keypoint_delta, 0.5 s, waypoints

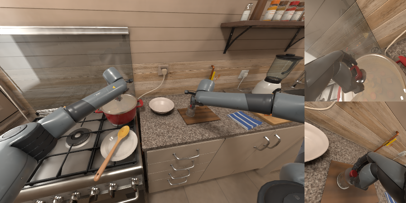R 286 426 576, 0 100 0, 27 0 96, 15, tips 17 32 123, 25 66 124, 6 61 124, -14 43 56. L -233 356 596, -6 99 10, 44 12 -89, 60, tips 17 -9 124, 27 -85 125, 6 -85 124, -16 -85 121. Base. Head -15 34. Camera 520, 0 56 83, 100 0 0

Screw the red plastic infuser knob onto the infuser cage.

R500500500504500514496500486t503524491i499485495m500491496r500500500 L496505504503500496499499504t500500500i500500500m500500500r500499500 B500500500 E500500
